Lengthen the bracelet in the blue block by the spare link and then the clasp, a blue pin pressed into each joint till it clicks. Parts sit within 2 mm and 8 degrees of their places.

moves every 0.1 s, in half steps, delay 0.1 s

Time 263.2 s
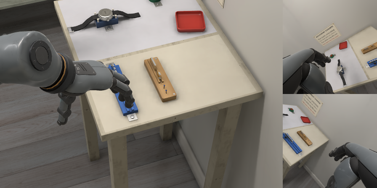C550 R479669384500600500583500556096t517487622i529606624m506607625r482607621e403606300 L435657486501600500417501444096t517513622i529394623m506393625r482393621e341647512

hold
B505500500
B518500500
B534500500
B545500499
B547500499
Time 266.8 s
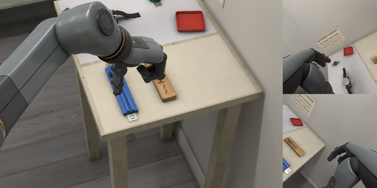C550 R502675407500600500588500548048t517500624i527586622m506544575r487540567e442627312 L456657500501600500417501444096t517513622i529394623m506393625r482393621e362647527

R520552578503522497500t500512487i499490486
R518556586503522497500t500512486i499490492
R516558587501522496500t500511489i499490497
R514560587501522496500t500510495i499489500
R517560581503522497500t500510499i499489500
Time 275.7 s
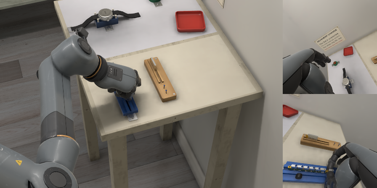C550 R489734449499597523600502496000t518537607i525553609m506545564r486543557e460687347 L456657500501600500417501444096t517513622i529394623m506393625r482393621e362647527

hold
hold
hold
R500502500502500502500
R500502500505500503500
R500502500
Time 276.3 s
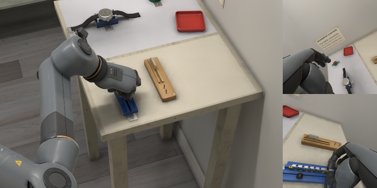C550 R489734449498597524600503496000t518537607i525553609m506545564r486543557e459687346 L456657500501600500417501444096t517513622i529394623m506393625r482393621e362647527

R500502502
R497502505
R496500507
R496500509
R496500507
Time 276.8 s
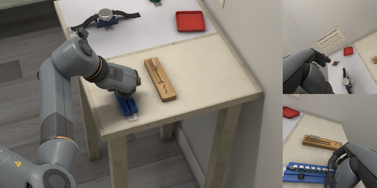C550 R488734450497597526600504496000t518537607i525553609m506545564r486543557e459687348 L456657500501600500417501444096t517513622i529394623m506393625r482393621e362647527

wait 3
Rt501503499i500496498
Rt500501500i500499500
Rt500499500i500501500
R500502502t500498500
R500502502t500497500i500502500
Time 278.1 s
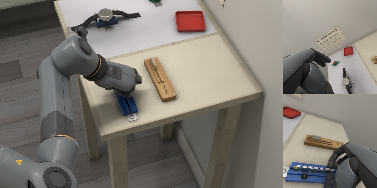C550 R488734451497597526600504496004t517532607i525560609m506544567r487542560e459688348 L456657500501600500417501444096t517513622i529394623m506393625r482393621e362647527

R500498500i500501500m500500506r500499505
R500494500
R500490498m500500503r500500502
R500484498r500500501
R504480499498500502500r500500501
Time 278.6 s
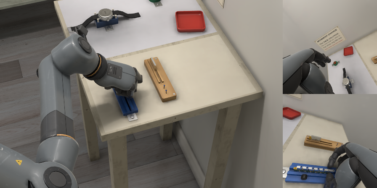C550 R488733451497597526600504496005t517531607i525561609m506544574r487540566e460687348 L456657500501600500417501444096t517513622i529394623m506393625r482393621e362647527

R524478501491500506500
R547478502483500511500
R567484504476498517500e527464545
R583490503471498520500
R585496504471498520500
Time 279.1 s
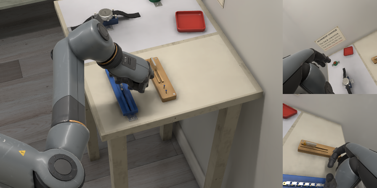C550 R499728450487599511599513495005t517531607i525561609m506544575r487540567e465680358 L456657500501600500417501444096t517513622i529394623m506393625r482393621e362647527

R579502505472498518500
R563506503479498514500
R545510501484498509500
R523516499491500504500
R506520499
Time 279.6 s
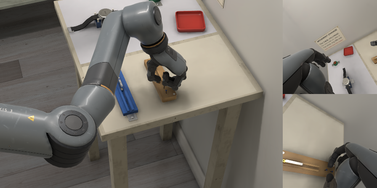C550 R516729451472596490596527493005t517531607i525561609m506544575r487540567e467675373 L456657500501600500417501444096t517513622i529394623m506393625r482393621e362647527

R500518498
R500512500
R500506500
hold
hold
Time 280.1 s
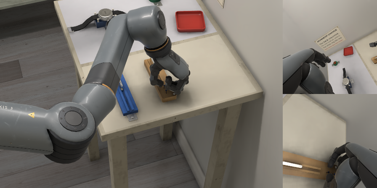C550 R516733450473596490596527492005t517531607i525561609m506544575r487540567e467676373 L456657500501600500417501444096t517513622i529394623m506393625r482393621e362647527

Rt500502500i500497500
R498500502t500505500i500495500
hold
Ri500495500
Rt500503500i500495500
Ri500495500
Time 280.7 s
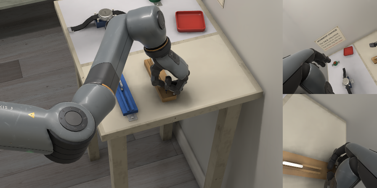C550 R516733451473596490596527492000t517536607i525555609m506544575r487540567e467676373 L456657500501600500417501444096t517513622i529394623m506393625r482393621e362647527

Rt500503500i500496500
R500498500t500499500i500499500
R500494500t500500499i500499499m500500499r500500499
R500488500m500500498r500500498
R500480500t500502499i500498499m500500497r500500497
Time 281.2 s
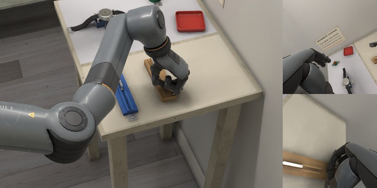C550 R516732451473596490596527492000t517537607i524551609m506544574r487540566e467676373 L456657500501600500417501444096t517513622i529394623m506393625r482393621e362647527

R496476499t500502500
R475472501502500500500
R450470504503500503500m500500499e505494478
R427478507505500503500
R415486506505500503500
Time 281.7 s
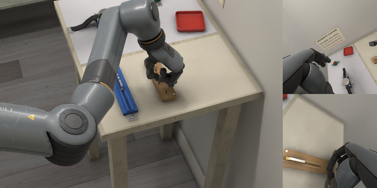C550 R509725451472596492596527493000t517538607i524551609m506544571r487540564e468675369 L456657500501600500417500444096t517513622i529394623m506393625r482393621e362647527

R425496505505500503500
R448500503
R475502501502500502500
hold
hold
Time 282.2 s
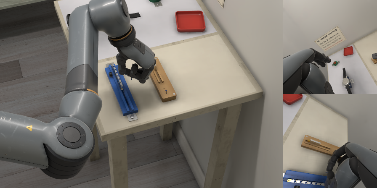C550 R494724453471595496595529494000t517538607i524551609m506544571r487540564e467678366 L456657500501600500417501444096t517513622i529394623m506393625r482393621e362647527

hold
R482500500
R464500498
R464502496
R477502495
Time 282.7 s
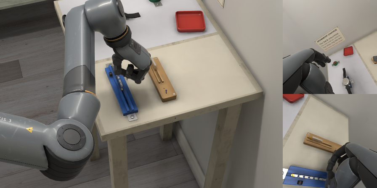C550 R489725452470595496595529494000t517538607i524551609m506544571r487540564e466679365 L456657500501600500417501444096t517513622i529394623m506393625r482393621e362647527

R489504496
R497506497
hold
R500504500
R500504500
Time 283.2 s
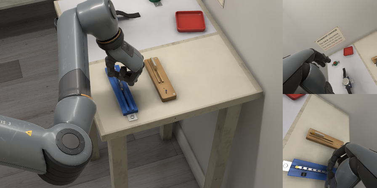C550 R487726452470595496595529494000t517538607i524551609m506544571r487540564e466680364 L456657500501600500417501444096t517513622i529394623m506393625r482393621e362647527

R500506500
hold
hold
hold
R500502498
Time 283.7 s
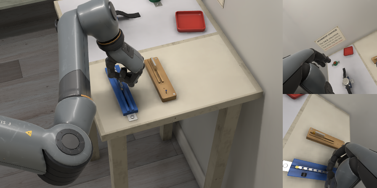C550 R487727452470595496595530494000t517538607i524551609m506544571r487540564e466681364 L456657500501600500417501444096t517513622i529394623m506393625r482393621e362647527

R502506498
R502510498
R500510500
R500512500
R500514500
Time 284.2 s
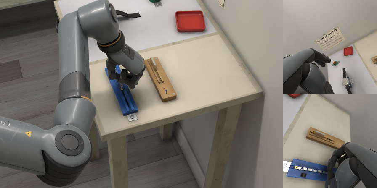C550 R488728451470595496595529494000t517538607i524550608m506544571r487540564e465681364 L456657500501600500417501444096t517513622i529394623m506393625r482393621e362647527

hold
hold
R498504500
hold
hold
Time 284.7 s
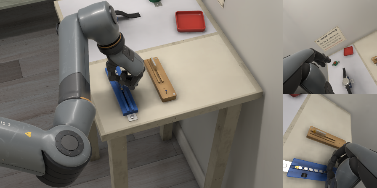C550 R488729452470595496595529494000t517538607i524550608m506544571r487540564e465682364 L456657500501600500417501444096t517513622i529394623m506393625r482393621e362647527

Rt500501500
Rt500499500i500501500
Rt500498500i500502500
Rt500497500i500503500
Rt500497500i500503500
Rt500493501i501507500m500500501
Rt501493501i501508501m500500502r500500502
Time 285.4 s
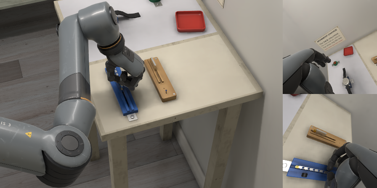C550 R488730452470595496595530494000t517534607i525555608m506544571r487540564e465682364 L456657500501600500417501444096t517513622i529394623m506393625r482393621e362647527

Rt501496501m500500503
Rt500501500r500500502
R500498500500500498500t500502500i500501500
R498488500503502488500m500500501r500500501
R496480499503502476500e503492488
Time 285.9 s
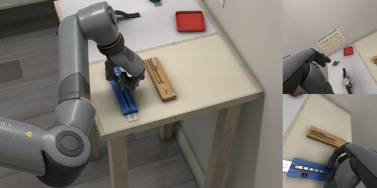C550 R488729452474596497596526494005t517531608i525561609m506544574r487540566e465682364 L456657500501600500417501444096t517513622i529394623m506393625r482393621e362647527

R486484497505500468500e501494486
R476492497506500464500e499502487
R477502495506502464500
R480506496504502470500
R488510497503500484500
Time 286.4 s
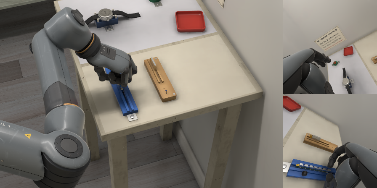C550 R484727451505600501600495493005t517532608i525561609m506544575r487540566e465682361 L456657500501600500417501444096t517513622i529394623m506393625r482393621e362647527

R496514501
R500514500
R500514500500500500500
R498518500
R498522500
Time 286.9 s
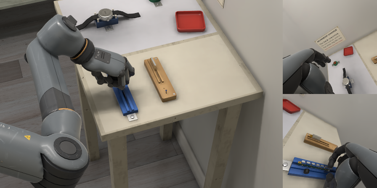C550 R484729451508600503599492493004t517532608i525560607m506544575r487540566e464683361 L456657500501600500417501444096t517513622i529394623m506393625r482393621e362647527

R498526500i500501502
R498528500i500501503
R500520498i500502503
Ri500503504
Ri500504505
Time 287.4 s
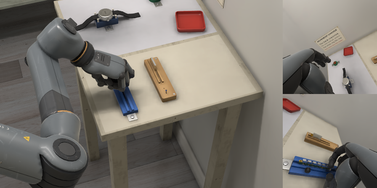C550 R484731451509600503599492493004t517532608i525559607m506544575r487540566e464684360 L456657500501600500417501444096t517513622i529394623m506393625r482393621e362647527

hold
Ri500505506
R498510500
R498500500
R500494498i500505505
R504486501
R514480509i500503502
